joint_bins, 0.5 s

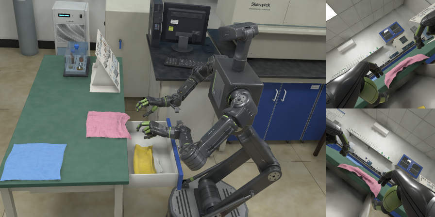R joints 3 55 -46 121 -57 -41 100, 456 -191 830, 73 16 -66, 65 13 75, 48, tips 15 16 124, 24 78 126, 7 79 126, -10 40 66, -22 39 59. L joints 53 28 -107 113 -44 -83 105, 462 6 832, 75 -18 -64, -62 13 -77, 48, tips 15 -16 124, 24 -78 125, 6 -78 125, -10 -41 66, -22 -39 60. Torso joints 383. Base. Camera 614 1409 1918, -15 -82 -55, -99 11 9

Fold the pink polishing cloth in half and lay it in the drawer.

135 117 129 108 120 139 134 156 128 124 128 128 131 128 128 131 128 128 128 128 128 128 128 126 123 130 106 126 141 139 155 128 131 128 128 124 128 128 124 128 128 128 128 128 128 128 128 128 128 128
